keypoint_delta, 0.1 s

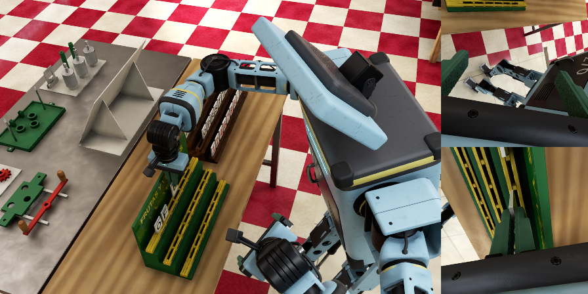R -195 1053 843, 1 100 0, -95 1 32, 4. L 49 840 504, -13 71 69, 65 -46 60, 110. Base. Camera 1253, -3 73 68, 100 4 0

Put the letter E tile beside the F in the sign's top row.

R489512474494500501502500498 L501499500499501501499501501 B500500500
